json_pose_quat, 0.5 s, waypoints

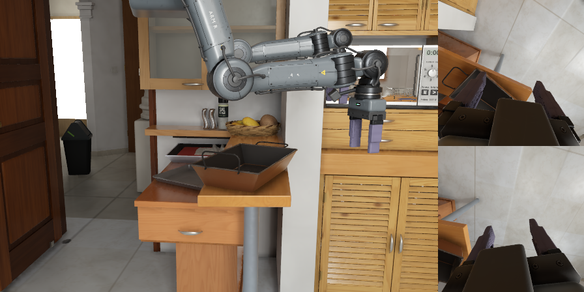R 503 -233 380, 0 0 -100, 11 -99 0, 70. L 615 184 461, 0 0 -100, 0 -100 0, 94. Base. Camera -46 -1221 597, 16 97 -20, 99 -16 0
{"right": {"position": [0.503, -0.233, 0.380], "rotation": [0.001, 0.998, 0.056, 0.001], "gripper": 0.070}, "left": {"position": [0.615, 0.184, 0.461], "rotation": [0.000, 1.000, 0.000, 0.000], "gripper": 0.094}, "base": [0.000, 0.000, 0.000]}

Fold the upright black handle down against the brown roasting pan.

{"right": {"position": [0.417, -0.142, 0.366], "rotation": [0.002, 0.986, 0.168, 0.001], "gripper": 0.000}}
